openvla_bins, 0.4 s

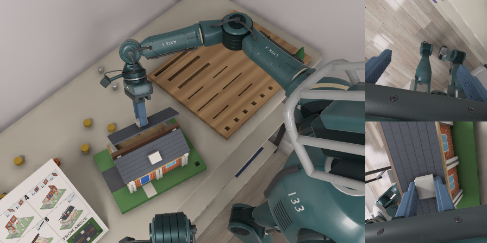R -124 -4 1135, 10 93 36, -40 -29 87, 27. L -20 300 821, 0 54 84, 18 -83 53, 110. Base. Camera 1114, 0 -54 -84

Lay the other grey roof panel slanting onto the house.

121 141 129 128 128 128 0 128 128 128 128 128 128 255 128 128 128
